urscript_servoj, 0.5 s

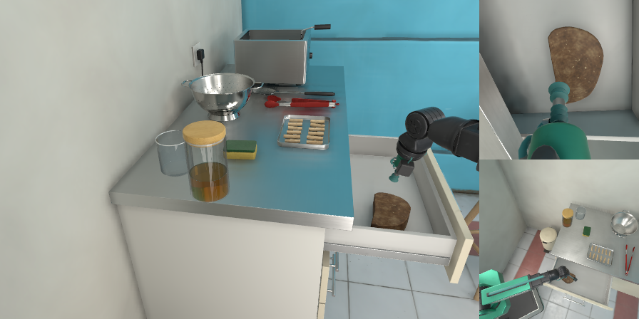R joints 7 87 44 37 0 -71 -140, 661 -69 893, 28 -3 -96, -70 -69 -18, 40. Torso joints 604. Camera 178 695 1440, 75 -44 -50, -53 -85 -4
servoj([0.1135, 1.5253, 0.044, 0.037, 0.0018, -1.2411, -2.4462])
rq_move(0)
set_torso([0.604])

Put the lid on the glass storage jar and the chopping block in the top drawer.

servoj([0.1152, 1.6675, 0.013, 0.006, 0.0045, -0.9262, -2.4479])
